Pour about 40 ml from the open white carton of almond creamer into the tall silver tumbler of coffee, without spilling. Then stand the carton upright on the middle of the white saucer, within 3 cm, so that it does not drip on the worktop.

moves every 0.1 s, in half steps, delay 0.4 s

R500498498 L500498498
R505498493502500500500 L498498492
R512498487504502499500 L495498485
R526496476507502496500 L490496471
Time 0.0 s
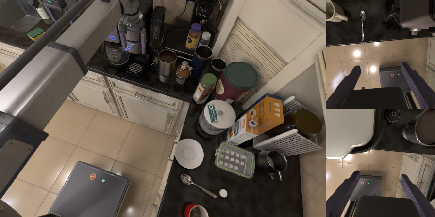C563 R475633393500600500595500469080e467570369 L394633419500600500595500469080e386570395

R541496463513502495500 L485496458
R557494450517502494500 L483496446
R566492442519502494500 L481496437
R571490439521504492500 L478498431
R573488436523504491500 L475498428
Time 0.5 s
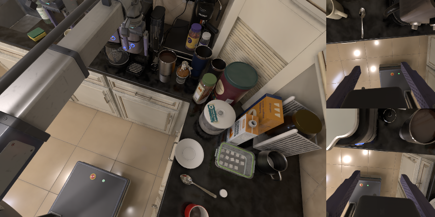C563 R479632390502600504595500468080e469570365 L393633415500600500595500469080e385570392

R573486436521502492500 L475498428
R575484436521502492500 L475498428
R573482436521504492500 L479498437
R575480436521504492500 L481498445
R575478436520502490500 L485498458
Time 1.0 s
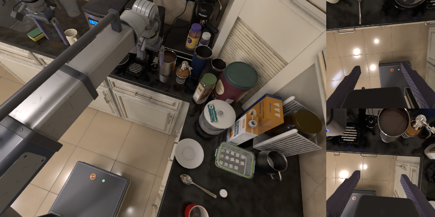C563 R498631374508597523594500466080e480570340 L387632398500600500595500469080e380570376

R575476436520502490500 L490498471
R574476434521504492500 L495498485
R574474434521504492500
R574472434520504490500 L500498498
R574470434520502490500
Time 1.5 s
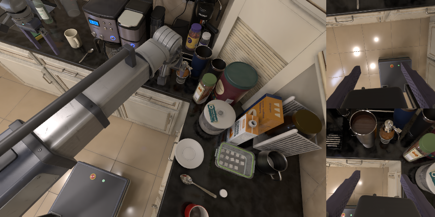C563 R518626357516590541593500464080e491570314 L382632383500600500595500469080e375570360

R574468432521502492500
R572468434519504492500
R572468432518504490500
R572466432518504490500
R570464433518504490500
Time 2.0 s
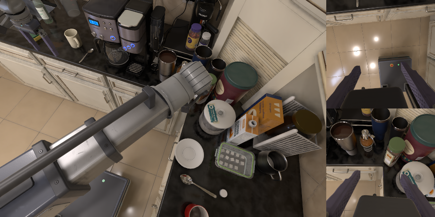C563 R539619339524579557592500461080e503570290 L382632382500600500595500469080e374570358

R570464433518502490500
R570464433519502492500
R570462433519504492500
R568462433518504490500
R568460433518502490500
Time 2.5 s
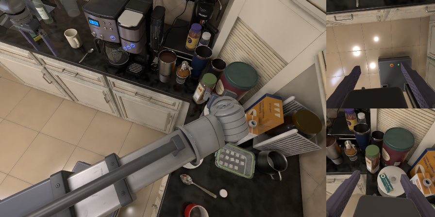C563 R558611321532565569591500458080e515570268 L382632382500600500595500469080e374570358

R565462436516502491500
R556466444515502493500
R540474457511502496500
R525482472507502496500
R512488487504502497500
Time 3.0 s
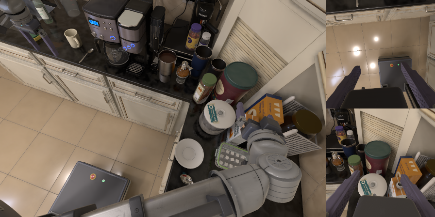C563 R578601302538550578590500456080e528570249 L382632382500600500595500469080e374570358

R503494495
hold
hold
hold
hold
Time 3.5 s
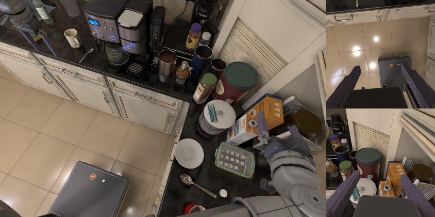C563 R586596294541542581589500455080e536570239 L382632382500600500595500469080e374570358

L496498501
R496496501
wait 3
R498500500 L498500500
R498506500e500508500 L498506500e500508498
R498514500e500516500 L498516500e500516498
R498522500e500526500 L498524500e500526498
R498528500e500532500 L498530500e500532498
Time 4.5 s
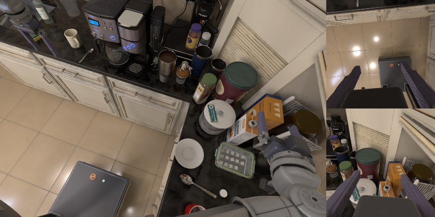C563 R586596294541542581589500455080e536570238 L382632382500600500595500469080e374570358

R498536500e500538500 L498538500e500538498
R498544500e500542502 L498546500e500542498
R498550500e502544502 L498552500e500544498
R498552500e503544504 L498556500e500544498
R498550500e502544502 L500554498e500544498
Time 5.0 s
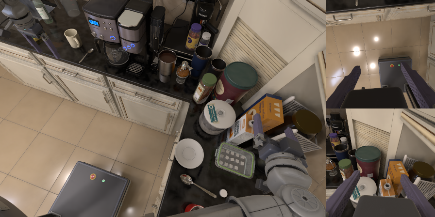C563 R586601294541542581589500455080e536575239 L382637382500600500595500469080e374575358

R498550500e502544502 L500556498e500544498
R498550500e502544502 L498558500e500544500
R498548500e502544500 L498556500e500544500
R498546500e502544500 L498556500e500544500
R498546500e502544500 L498556500e500544500
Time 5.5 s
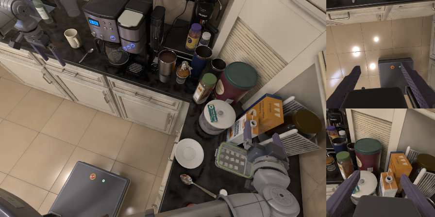C563 R586614294541543580589500455080e536587239 L382650382500600500595500469080e374587358

R500546498e502544500 L498556500e500544500
R500548500e502544500 L498556500e500544500
R498548500e500544500 L500556500e500544500
R498548500e500544500 L500556500e500544500
R498548500e500544500 L498558500e500544500
